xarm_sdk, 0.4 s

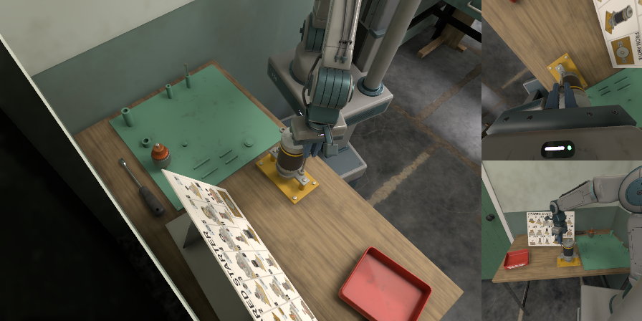R 338 371 185, -1 0 -100, 96 -28 0, 9. Camera 701 711 910, -24 -46 -86, -90 44 1
arm.set_servo_cartesian([338.4, 371.0, 184.9, -179.7, 0.2, 73.5])
arm.set_gripper_position(70)

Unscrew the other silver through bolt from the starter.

arm.set_servo_cartesian([332.7, 370.9, 185.8, -179.9, -0.1, 125.4])
arm.set_gripper_position(0)
